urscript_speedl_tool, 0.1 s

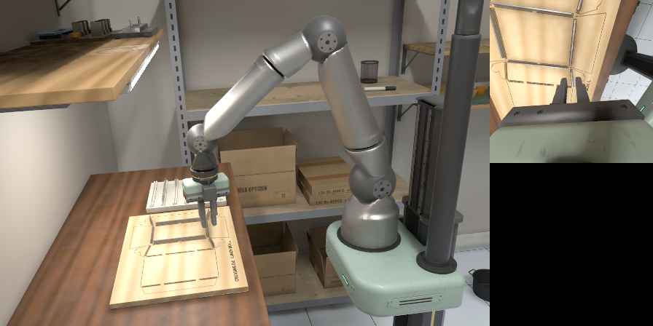R -121 542 988, -1 100 0, 94 1 33, 16. Base. Camera 1515, -2 36 93, 100 5 0

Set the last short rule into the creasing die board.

speedl(in_tool([0.224, -0.010, -0.005, 0.02, 0.01, 0.15]), a=5)
rq_move(218)
set_base([0.000, 0.000, 0.00])
